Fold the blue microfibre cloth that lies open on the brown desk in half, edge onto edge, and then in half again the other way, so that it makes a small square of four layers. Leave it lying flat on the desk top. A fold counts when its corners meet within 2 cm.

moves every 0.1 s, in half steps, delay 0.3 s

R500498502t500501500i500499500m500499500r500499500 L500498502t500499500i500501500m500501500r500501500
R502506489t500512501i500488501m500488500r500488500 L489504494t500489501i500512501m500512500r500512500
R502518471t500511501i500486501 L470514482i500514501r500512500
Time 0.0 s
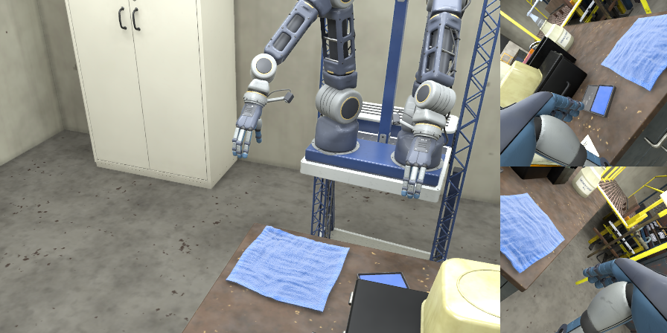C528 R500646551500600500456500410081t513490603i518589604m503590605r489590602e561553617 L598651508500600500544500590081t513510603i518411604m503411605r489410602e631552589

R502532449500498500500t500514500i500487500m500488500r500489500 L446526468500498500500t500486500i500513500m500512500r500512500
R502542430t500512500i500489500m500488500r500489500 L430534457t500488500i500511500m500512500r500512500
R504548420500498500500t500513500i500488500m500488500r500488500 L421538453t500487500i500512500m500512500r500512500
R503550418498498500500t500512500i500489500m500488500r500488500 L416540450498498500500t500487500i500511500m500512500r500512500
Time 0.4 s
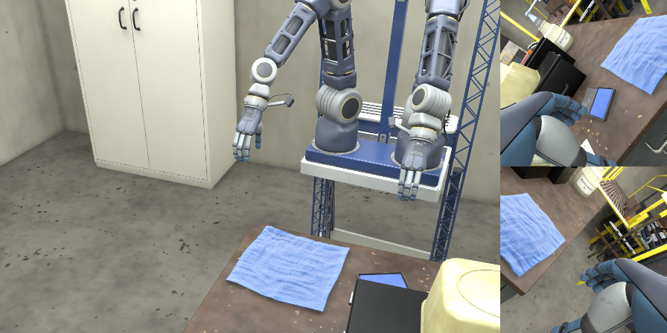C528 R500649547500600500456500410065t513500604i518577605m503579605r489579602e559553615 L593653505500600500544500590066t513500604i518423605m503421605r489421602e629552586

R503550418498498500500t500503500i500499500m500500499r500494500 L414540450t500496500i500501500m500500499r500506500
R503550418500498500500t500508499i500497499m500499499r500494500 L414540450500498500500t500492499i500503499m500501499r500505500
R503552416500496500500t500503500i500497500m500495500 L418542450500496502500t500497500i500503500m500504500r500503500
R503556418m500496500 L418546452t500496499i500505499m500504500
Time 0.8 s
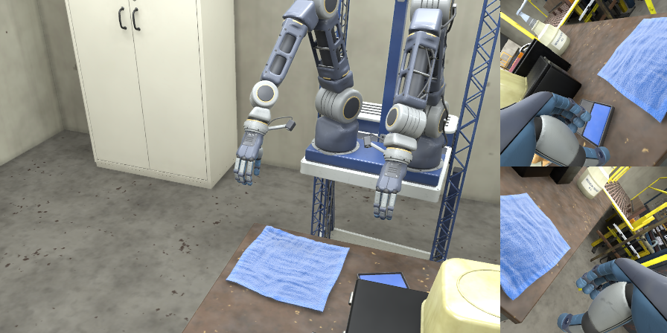C528 R500660529500600500457500410037t513514604i518563605m503565605r490565602e547558604 L576662494501600500543500590037t513485604i518437605m503435605r489435602e616557570

R503560424m500496500 L425552454498498500500t500500501i500502500m500504500
R503566428t500504500i500498500m500499500 L430560457t500496500i500502500m500501500
R502564440t501511498i500494499m500498500 L444560467t501490498i500505499m500502499
R504554458t500499500i500501500 L461552478t500497499i500501500m500501500
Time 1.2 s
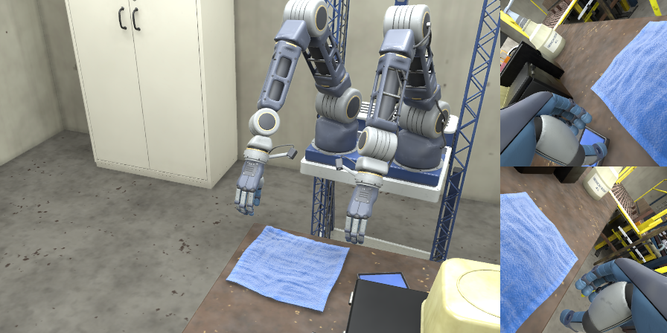C528 R500672511501600500459501409031t513518604i518561605m503563605r490561602e538567588 L558673483500600501541499591030t513481604i518440605m503437605r490438602e598567559

R501532477t500496500i500502500 L479532488t500504501i500498501
R500512492 L493512495
R502500500498498500500
L502498502t500502500
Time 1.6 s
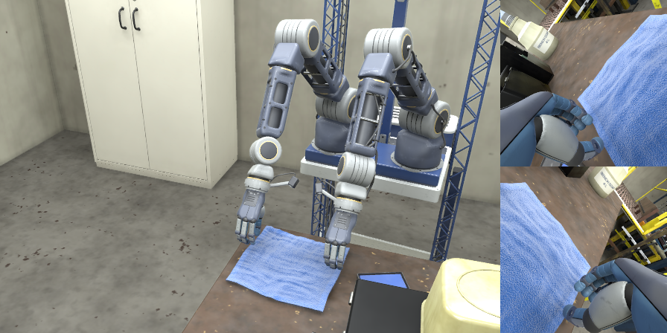C528 R501685500501600500459501409025t513522604i518559605m503561605r490561602e532578576 L547685477500600500541500591023t513476603i518442605m504439605r490439602e586578551

R500498502500500500500
hold
hold
hold
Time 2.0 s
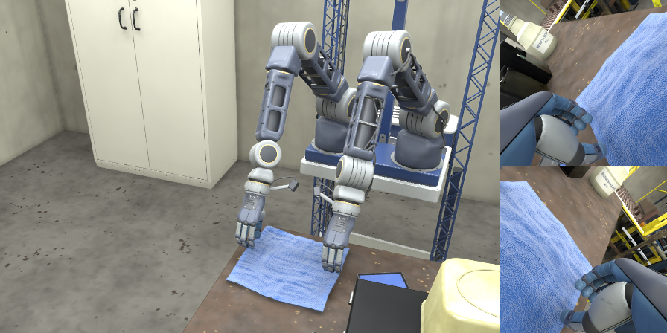C528 R501686499500600500460500408030t513518604i518561605m503561605r490561602e529579575 L546686476500600500541500591030t513482605i518440606m504439605r490439602e585580549

hold
hold
R501496504 L503496504
hold
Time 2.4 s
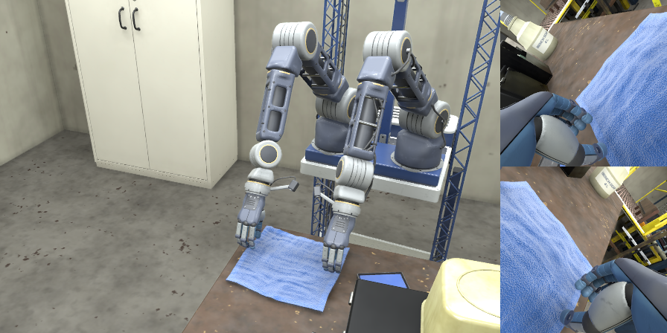C528 R501686499500600500460500409030t513518604i518561605m503561605r490561602e530579575 L546686476500600500541500591030t513482605i518440606m503439605r490439602e585580549

hold
L500500502
R501512504 L498512502
R501526506 L499526504
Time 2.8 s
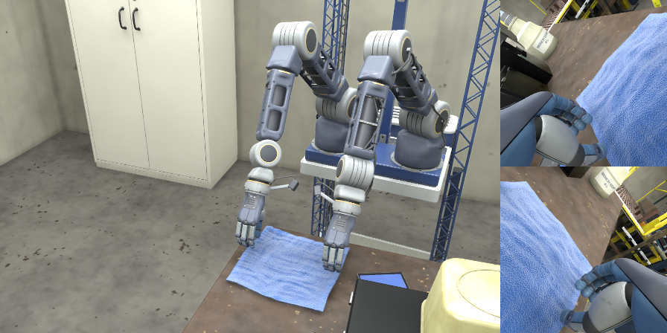C528 R501685499500600500460500409030t513518604i518561605m503561605r490561602e530579575 L547685477500600500541500591030t513482605i518440606m504439605r490439602e585579549

R503536505 L499534504
R503536504 L499536504
R502528502500502500500 L500528502
R502518502 L500518502
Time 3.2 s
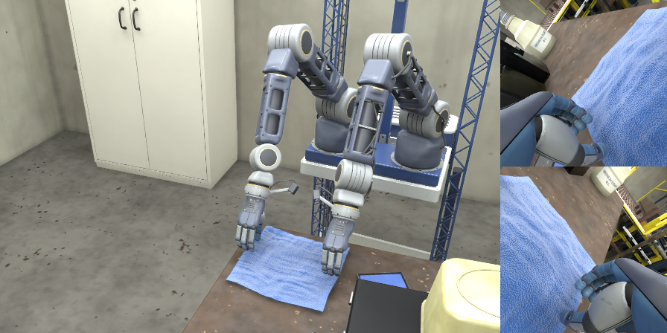C528 R501689500500600500459500409030t513518604i518561605m503561605r490561602e527581575 L546689477500600500541500591030t513482605i518440606m504439605r490439602e585581547

R500508502 L500508502
hold
hold
Rt500504500i500496500m500496500r500494500 Lt500495500i500506500m500504501r500505500
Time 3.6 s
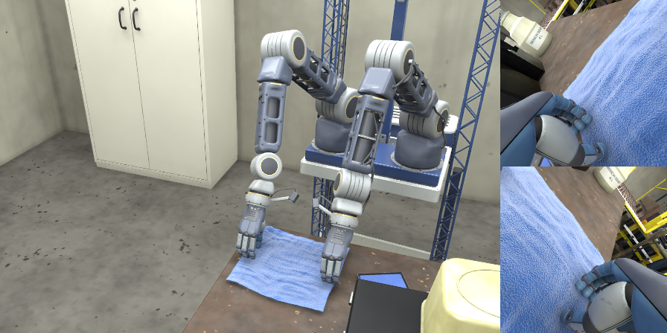C528 R501695500500600500459500409030t513518604i518560605m503560605r490561602e522585575 L546695477500600500541500591030t513482605i518440606m503439605r490439602e585584543

hold
Ri500496500r500494500 Lt500495500i500507500m500504500r500505500
Rt500504500i500496500m500496500r500494500 Lt500495500i500507500m500505500r500505500
Ri500496500r500494500 Lt500495500i500507500m500505500r500505500
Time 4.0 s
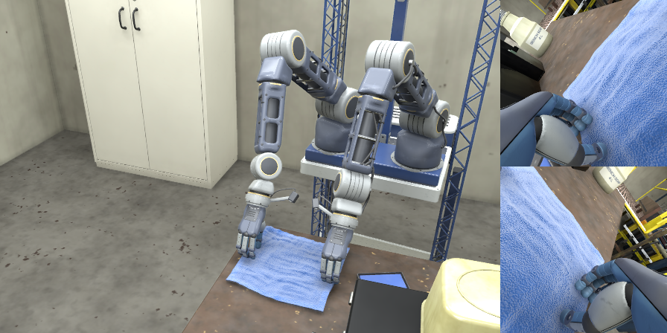C528 R501695500500600500459500409028t513519604i518559605m503558605r490558602e522585575 L546695477500600500541500591027t512481605i518442606m503441605r490441602e585584543

Rt500504500i500496500m500496501r500494500 Li500508499m500505500r500505500
R503504504t500504500i500496500m500496501r500494500 Lt500495500i500508499m500505500r500506500
Rt500504500i500496500m500496500r500494500 Lt500495500i500507500m500505500r500506500
Rt500504500i500495500m500495500r500494500 Lt500494500i500506500m500505500r500506500
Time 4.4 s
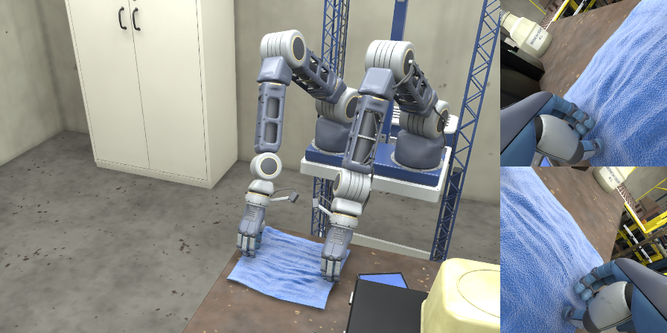C528 R501694500500600500459500409020t513522604i518555605m503554605r489551603e522585575 L546695477500600499541500591015t512476605i518449606m504447605r490447602e585584543

Rt500505500i500495500m500495500r500494499 Lt500493499i500507498m500505500r500506500
Rt500505500i500495500m500496500r500494499 Lt500492499i500507498m500505500r500506500
Rt500505500i500495500m500495500 Lt500496499i500503499m500505500r500506500
Rt500506500i500494500m500495500r500497500 Lm500506500r500505499
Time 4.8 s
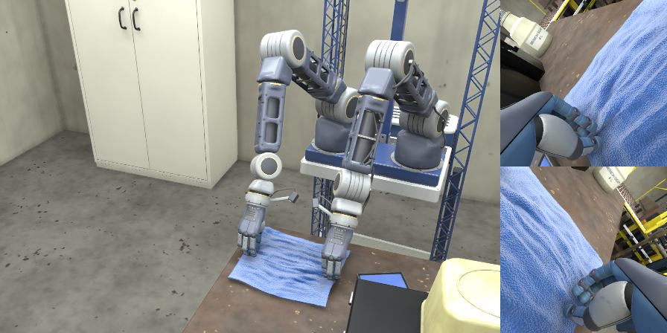C528 R501694500500600500459500409012t513525604i518550605m503549605r489544603e522585575 L546695477500600500541500591006t512472605i518456606m504452605r489454603e585584543

Rt500507500i500494500m500495500 Lm500506500
Rt500505499i500493498m500494499 Lt501494499i500502499m500501499
Rt500508498i500496499m500497499 Lt501487497i499506498m500502498
Rt501515495i499492497m500496498 Lt502481494i499509496m500504497
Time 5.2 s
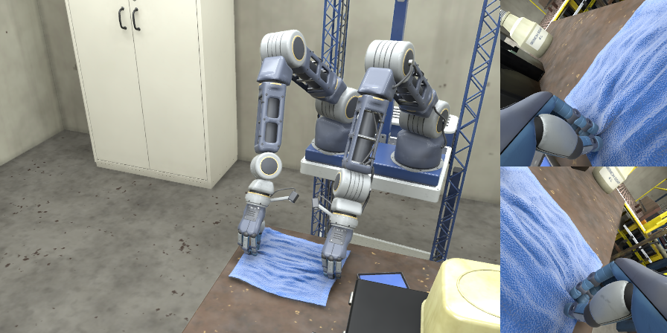C528 R501694500500600500459500409006t513527605i518546606m503546606r489539602e522585575 L546695477500600500541500591002t512472606i518459605m503456606r489460603e585584543

Rt502522493i498489496m501494497 Lt502478492i498511495m500505497
R501496504t502523492 L503492504t502479492
R501476504502500500500t502522492i499489495 L503474504502502500500t502479492m501505498
R504450509504500499500 L504450509504502499500m501505498
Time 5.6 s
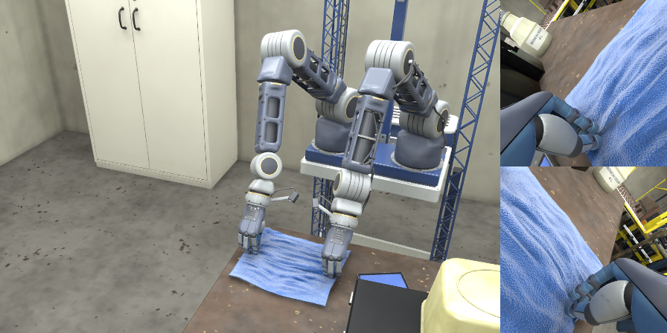C528 R501694500500600500459500409002t513528605i518542605m503544606r489538602e522585575 L546695477500600500541500591000t512470605i519459605m503458605r489462602e585584543

R510428516504500499500 L510426516504500499500
R514420530 L514420530504500497500
R519422541502500500500 L519424541
R521428551504502497500 L522430548502500500500
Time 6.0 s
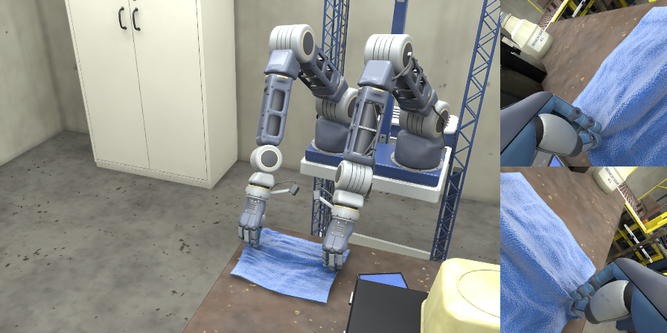C528 R501690500501600501459502409000t512530605i515543605m504542605r489538602e528581574 L546690478500600501541499591000t513469605i522460605m503459605r489462602e585581547

R525432554 L525432552502500500500
R523438550e561458538 L524438548502502498500e514464569
R520448545502500500500e554468534 L519448543e512474559
R514466530 L514466530502500500500e510484539
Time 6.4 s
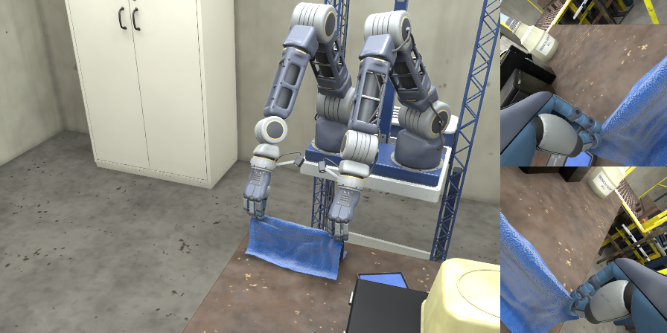C528 R505673508502600503458504409000t512530605i515543605m504542605r489538602e543569581 L550674486501600503541497591000t513469605i522460605m503459605r489462602e587571562

R505484515 L507484513
hold
hold
hold
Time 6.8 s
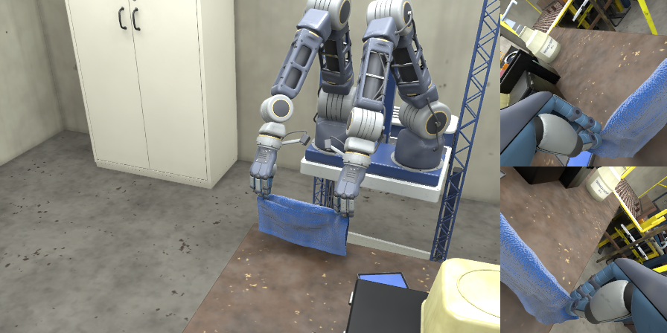C528 R509662518502600504458505409000t512530605i515543605m504542605r489538602e553561589 L554663495502600504542495591000t513469605i522460605m503459605r489462602e591565574

L502498502
hold
hold
hold
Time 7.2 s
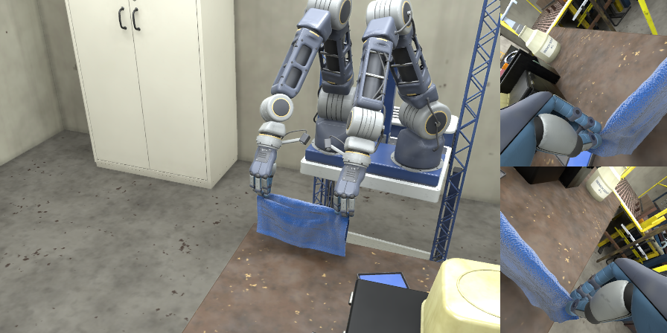C528 R509662518502600504458505409000t512530605i515543605m504542605r489538602e553561589 L554662494502600505542495591000t513469605i522460605m503459605r489462602e591565574

Le509498492
Le514496487
hold
R499502494504500499500 L497500495504500499500e507502482
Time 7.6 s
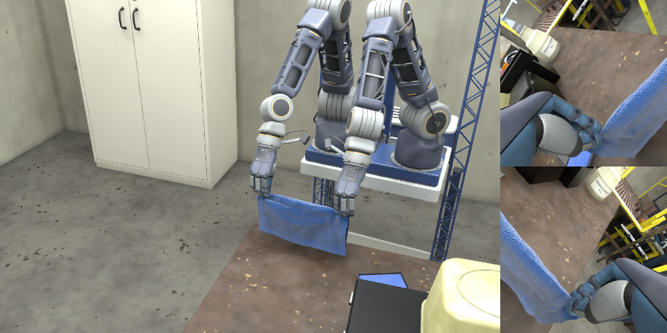C528 R509662518502600504458505409000t512530605i515543605m504542605r489538602e553561589 L554662495502600505542495591000t513469605i522460605m503459605r489462602e591564574

R488510474511500496500 L489510476511500496500e490516463
R480518455517500492500 L480518455517500492500e471534447
R474524444520500490500 L474524444520502490500
R473528440524500489500 L473526440522502489500
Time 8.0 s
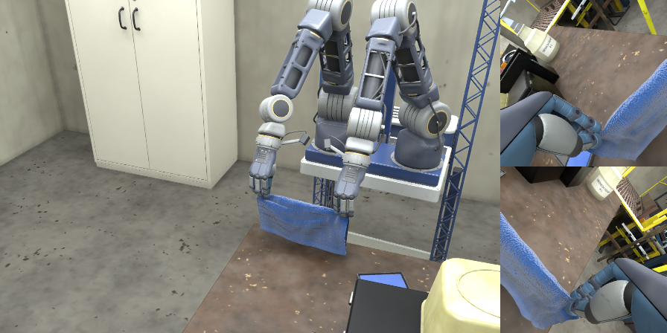C528 R508663516503600507458507409000t512530605i515543605m504542605r489538602e554562588 L553663493503600507542493591000t513469605i522460605m503459605r489462602e593564572

R473532438525500491500 L471532439524500489500
R473538440523500491500 L471538439522500489500e469576419
R474546442518500490500 L474546442520500490500
R475550446517500492500 L476550446517500492500
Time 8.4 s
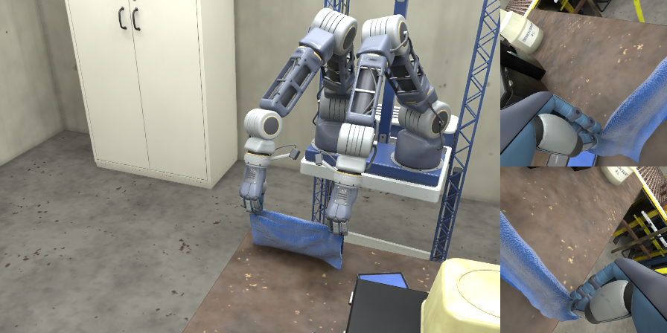C528 R503669505511597523459525412000t512530605i515543605m504542605r489538602e554572570 L548669482510597522541475588000t513469605i522461605m503459605r489462602e585573559

R475552448515500493500 L475552450515500495500
R478554452511500496500 L478554452511500496500
R481556457507500496500 L480556455507500496500
R484552464504500497500 L484550462504500499500
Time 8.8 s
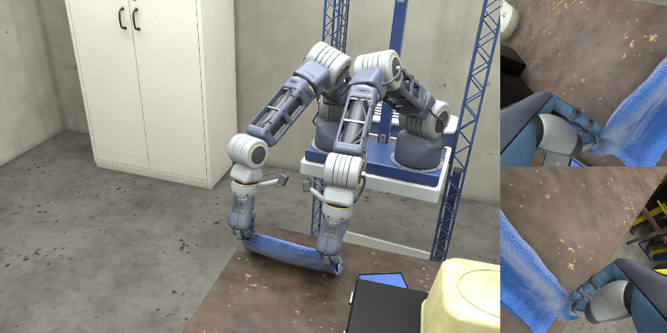C528 R498677494517592535461539416000t512530605i515543605m504542605r489538602e548590554 L543678471517592535539461583000t513469605i522461605m503459605r489462602e579591543

R488540474502500500500 L488538474502500500500
R492524483502500500500 L492524483502500500500
R496508493
hold
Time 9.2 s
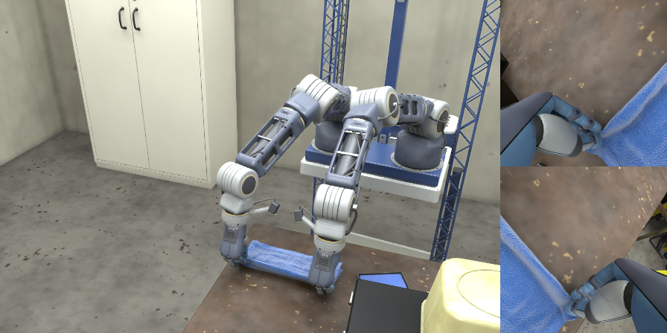C528 R493691484520589542463546420000t512530605i515543605m504542605r489538602e541609546 L538691461519589542537454580000t513469605i522461605m503459605r489462602e576610531

hold
L500498502
hold
hold
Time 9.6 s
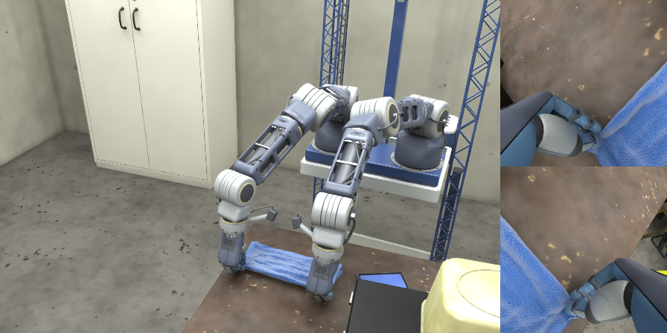C528 R492693482520588543463547420000t512530605i515543605m504542605r489538602e539615545 L538693459520588543537453580000t513469605i522461605m503459605r489462602e577616528

hold
hold
hold
hold
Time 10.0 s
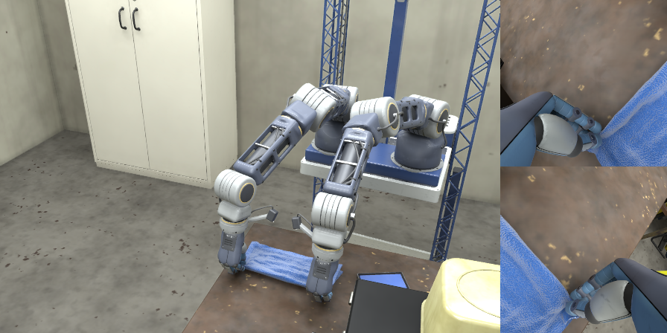C528 R492693482520588543463547420000t512530605i515543605m504542605r489538602e539615545 L537693459520588543537453580000t513469605i522461605m503459605r489462602e576616528

hold
hold
hold
hold
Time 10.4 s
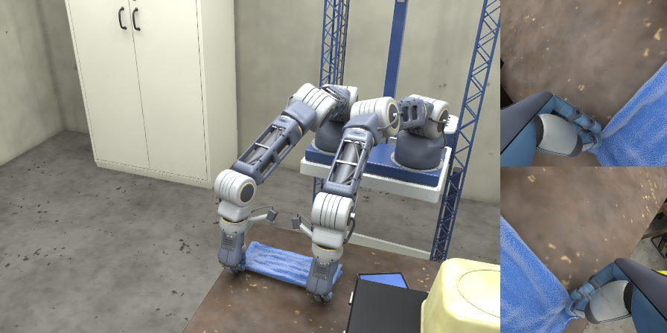C528 R492693482520588542463547420000t512530605i515543605m504542605r489538602e539615545 L537693459520588542537453580000t513469605i522461605m503459605r489462602e576616528

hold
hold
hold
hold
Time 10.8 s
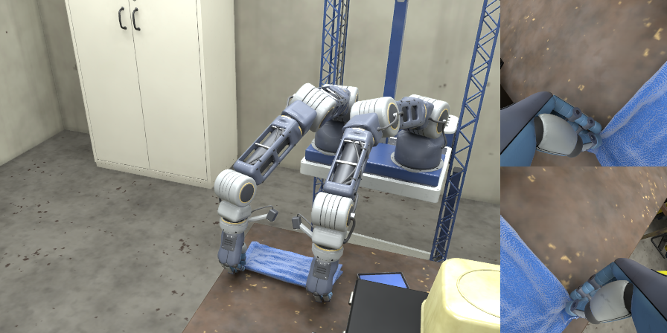C528 R492693482520588542463547420000t512530605i515543605m504542605r489538602e539615545 L537693459520588542537453580000t513469605i522461605m503459605r489462602e576616528

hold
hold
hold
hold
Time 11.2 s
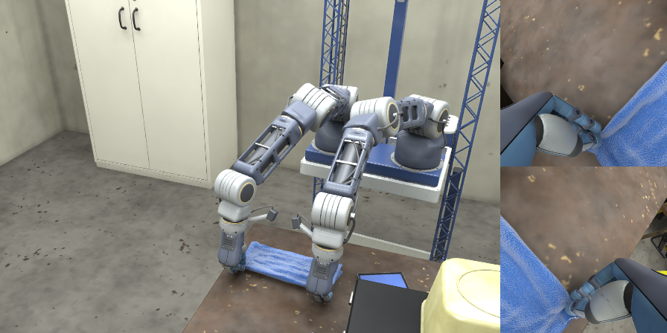C528 R492693482520588542463547420000t512530605i515543605m504542605r489538602e539615545 L537693459520588542537453580000t513469605i522461605m503459605r489462602e576616528

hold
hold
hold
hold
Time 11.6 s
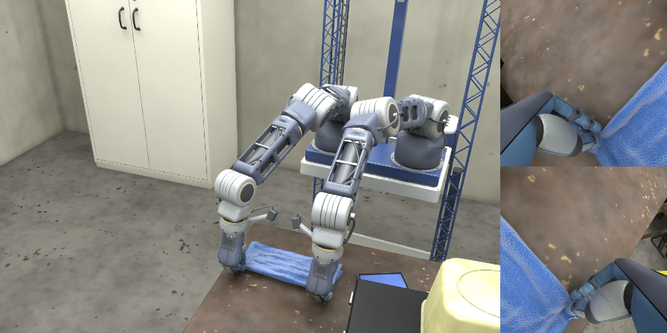C528 R492693482520588542463547420000t512530605i515543605m504542605r489538602e539615545 L537693459520588542537453580000t513469605i522461605m503459605r489462602e576616528

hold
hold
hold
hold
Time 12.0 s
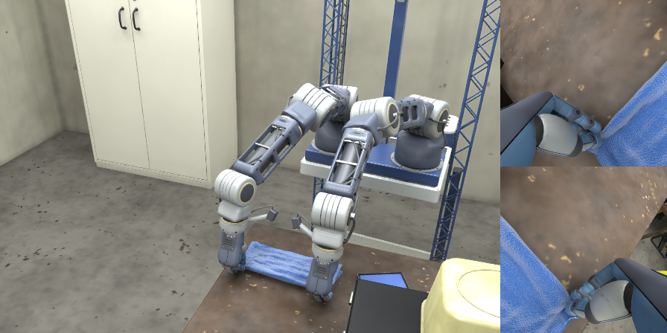C528 R492693482520588542463547420000t512530605i515543605m504542605r489538602e539615545 L537693459520588542537453580000t513469605i522461605m503459605r489462602e576616528

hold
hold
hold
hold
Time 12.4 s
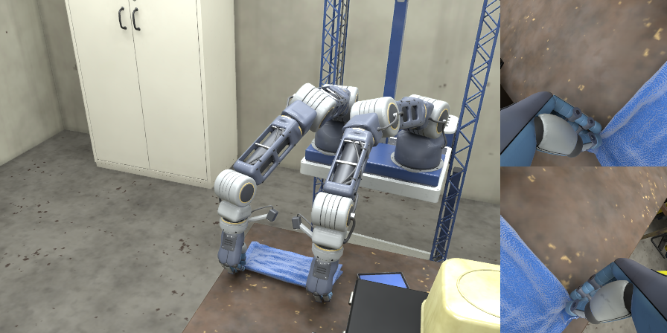C528 R492693482520588542463547420000t512530605i515543605m504542605r489538602e539615545 L537693459520588542537453580000t513469605i522461605m503459605r489462602e576616528

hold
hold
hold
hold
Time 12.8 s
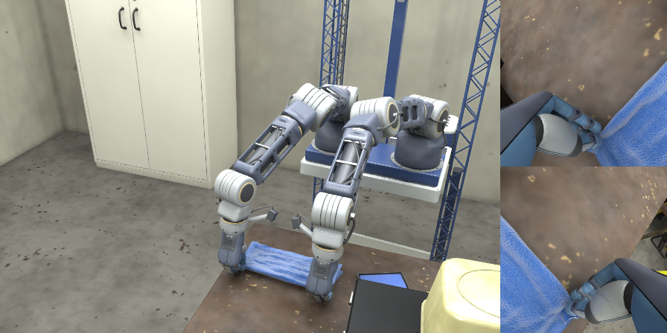C528 R492693482520588542463547420000t512530605i515543605m504542605r489538602e539615545 L537693459520588542537453580000t513469605i522461605m503459605r489462602e576616528

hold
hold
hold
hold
